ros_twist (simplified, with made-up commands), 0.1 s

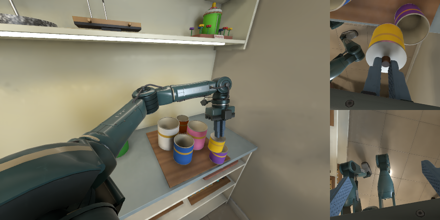R 361 -208 302, 0 0 -100, 0 -100 0, 110. L 541 130 200, -16 -23 -96, 84 -54 -1, 12. Base. Head 41 27. Camera 99 60 511, 67 58 -45, 66 -76 0

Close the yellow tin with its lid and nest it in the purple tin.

right_twist: {linear: {x: 0.000, y: 0.000, z: 0.000}, angular: {x: 0.00, y: 0.00, z: 0.00}}
right_gripper: {position: 0.110}
left_twist: {linear: {x: 0.146, y: -0.041, z: -0.016}, angular: {x: -0.02, y: -0.04, z: 0.03}}
left_gripper: {position: 0.000}
cmd_vel: {linear: {x: 0.000, y: 0.000}, angular: {z: 0.00}}
head: {pan: 0.00, tilt: 0.00}
